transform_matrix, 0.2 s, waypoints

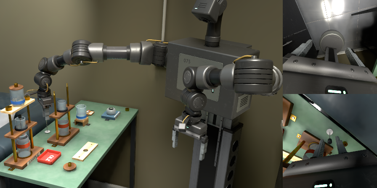R 448 -728 99, 0 0 -100, -26 -97 0, 36. L 365 129 234, 0 0 -100, 0 -100 0, 110. Base. Camera 1233 664 853, -69 -62 -37, -68 73 3
right matrix: 0.966 -0.260 0.000 0.448 -0.260 -0.966 -0.002 -0.728 0.001 0.002 -1.000 0.099; gripper: 0.036
left matrix: 1.000 0.001 0.000 0.365 0.001 -1.000 0.000 0.129 0.000 0.000 -1.000 0.234; gripper: 0.110
base: 0.000 0.000 0.000

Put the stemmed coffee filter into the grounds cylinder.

right matrix: 0.966 -0.260 0.001 0.448 -0.260 -0.966 -0.003 -0.727 0.002 0.003 -1.000 0.100
left matrix: 1.000 0.001 0.000 0.364 0.001 -1.000 0.000 0.130 0.000 0.000 -1.000 0.234
